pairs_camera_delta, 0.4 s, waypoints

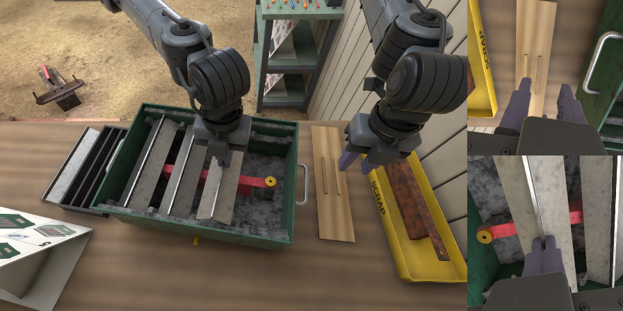R -19 8 501, 1 54 84, -98 -15 10, 4. L 244 18 472, 1 52 85, -98 -15 10, 34. Base. Camera 640, -1 -51 -86

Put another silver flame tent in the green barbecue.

R: position x=+0 y=+3 z=+12 rotation rx=-0.4 ry=-0.1 rz=+0.0 grip=-4 | L: position x=+0 y=+1 z=+0 rotation rx=+0.3 ry=+0.1 rz=+0.3 | base forward=+0 left=+0 turn_left=+0.0
